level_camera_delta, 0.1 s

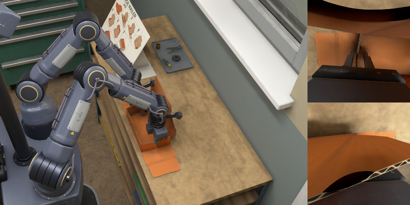R 52 1329 964, 0 100 0, 33 0 -94, 0. L -16 1371 1163, 18 98 6, 33 0 -94, 30. Base. Camera 2210, 2 75 66, 100 -3 0

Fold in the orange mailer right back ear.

R499502499500500500500 L498502499499500501500 B500500500
